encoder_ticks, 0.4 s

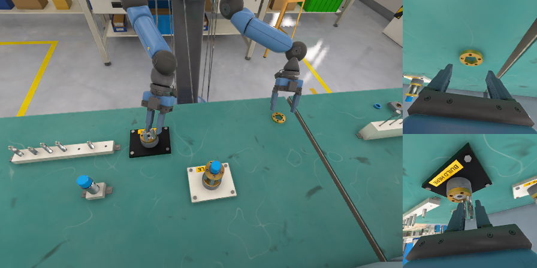R joints -31 8 79 -30 -59 52, 563 -38 86, 63 -13 -77, 20 98 0, 26. L joints 59 -9 93 34 -66 -67, 364 464 55, 60 1 -80, -2 100 0, 78. Torso joints 805. Camera 939 123 629, -57 1 -82, -8 99 7
1696,2135,2944,1703,1380,2640,26,2715,1940,3108,2431,1298,1288,78,805

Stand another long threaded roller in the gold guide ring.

1689,2127,2958,1701,1373,2643,26,2715,1940,3109,2431,1298,1288,78,805
